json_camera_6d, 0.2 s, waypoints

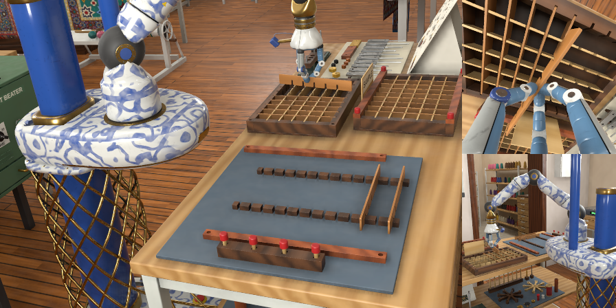R 228 -226 1688, 13 89 43, 54 -43 73, 0, tips 0 -11 146, 6 3 145, -5 3 146. Base. Camera 671, -12 -89 -44
{"arm": {"position": [0.228, -0.226, 1.688], "rotation": [-0.834, -0.141, 0.533, 0.537, -0.428, 0.727], "gripper": 0.000, "thumb": [0.000, -0.011, 0.146], "index": [0.006, 0.003, 0.145], "middle": [-0.005, 0.003, 0.146]}, "base": [0.000, 0.000, 0.000]}

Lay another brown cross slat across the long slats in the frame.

{"arm": {"position": [0.227, -0.238, 1.734], "rotation": [-0.893, -0.086, 0.443, 0.432, -0.446, 0.784], "gripper": 0.005, "thumb": [0.000, 0.003, 0.138], "index": [-0.011, -0.006, 0.133], "middle": [0.012, -0.007, 0.133]}, "base": [0.000, 0.000, -0.001]}
